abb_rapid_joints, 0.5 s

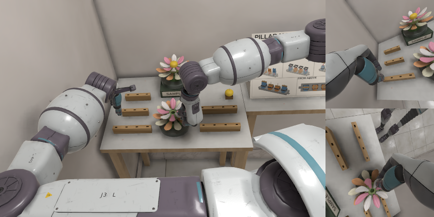R joints 96 7 -95 96 77 -75 -109, 602 236 113, 60 33 -73, -73 -15 -67, 0, tips 22 47 153, 25 67 155, 9 56 79. L joints 108 78 -104 106 -115 47 -141, 683 480 170, 0 0 -100, -100 0 0, 5, tips 21 -40 153, 24 -76 155, 8 -55 93. Torso joints 526. Base. Camera -100 410 928, 68 -10 -72, -25 -96 -11
T_ROB_R: MoveAbsJ [96.1,7.4,-95.1,96.2,77.0,-75.0,-108.7], vmax, fine, tool0;
T_ROB_R: g_MoveTo 0.0;
T_ROB_R: Set_thumb [21.7,46.7,152.8];
T_ROB_R: Set_index [24.8,66.6,154.9];
T_ROB_R: Set_middle [8.6,55.6,78.6];
T_ROB_L: MoveAbsJ [108.3,78.3,-104.3,105.9,-115.3,46.8,-141.3], vmax, fine, tool0;
T_ROB_L: g_MoveTo 5.4;
T_ROB_L: Set_thumb [21.2,-39.5,153.1];
T_ROB_L: Set_index [23.6,-76.2,154.8];
T_ROB_L: Set_middle [8.3,-54.6,93.1];
Set_torso [526.2];
Set_base [0.0,0.0,0.0];

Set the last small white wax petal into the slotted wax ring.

T_ROB_R: MoveAbsJ [95.7,6.2,-94.3,93.2,80.8,-77.2,-109.7], vmax, fine, tool0;
T_ROB_R: Set_thumb [24.4,57.5,149.6];
T_ROB_R: Set_index [26.8,55.6,151.5];
T_ROB_R: Set_middle [8.7,55.6,78.4];
T_ROB_L: g_MoveTo 4.9;
T_ROB_L: Set_thumb [21.1,-39.6,153.1];
T_ROB_L: Set_index [24.2,-75.4,154.9];
T_ROB_L: Set_middle [8.0,-53.8,92.5];
Set_base [0.1,-0.1,0.0];
